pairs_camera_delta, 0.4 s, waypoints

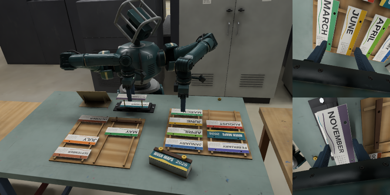R -80 -8 1201, 8 86 50, -19 51 -84, 55. L 180 36 1090, 6 86 50, -18 51 -84, 70. Base. Camera 696, -7 -86 -51

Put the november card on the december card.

R: position x=+12 y=-13 z=+44 rotation rx=+0.3 ry=+0.0 rz=-0.1 grip=-6 | L: position x=+0 y=+0 z=+0 | base forward=+0 left=+0 turn_left=+0.0
